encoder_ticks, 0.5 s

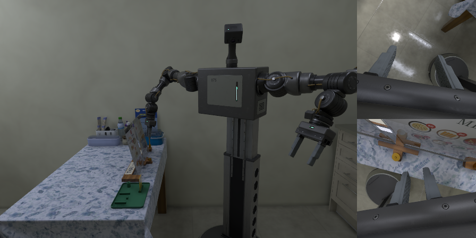R joints 72 120 -117 114 -36 -8 102, 124 -644 193, 18 -4 -98, -41 -91 -4, 24. L joints 30 95 -27 125 -59 4 -87, 423 469 381, 43 -27 -86, -52 -85 0, 70. Torso joints 901. Base. Camera 1266 643 705, -74 -64 -23, -65 76 -3
2868,3415,712,3347,1636,1958,3208,24,2385,3131,1737,3467,1380,2096,1060,70,901,0,0,2048

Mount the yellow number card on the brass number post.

2884,3270,716,3471,1640,1819,3190,24,2386,3130,1741,3466,1374,2099,1061,70,899,0,0,2048
